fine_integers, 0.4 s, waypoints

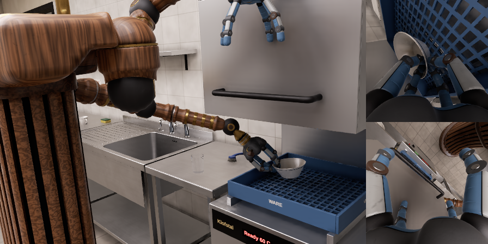R 499 -312 685, 0 0 -100, 0 100 0, 195, tips 0 -110 179, 109 0 179, 0 109 179, -109 0 179. L 891 -143 94, 38 -61 -70, -86 4 -51, 5, tips 0 13 176, 11 -1 177, 2 -12 177, -9 2 178. Camera -389 -980 679, 64 74 -22, 74 -67 -7
49857,-31188,68486,-18,-31404,38,19540,0,-10956,17894,10937,2,17900,2,10937,17900,-10937,2,17900,89084,-14263,9376,17562,-21989,11819,506,0,1291,17599,1084,-66,17745,150,-1175,17749,-945,188,17809

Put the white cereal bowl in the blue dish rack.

49796,-31304,68473,-17,-31407,11,19540,0,-10955,17894,10935,1,17900,2,10935,17900,-10935,2,17900,90249,-16646,5621,18094,-22494,10437,0,150,-260,16599,-2264,130,15096,-249,2223,15101,2855,-715,14659
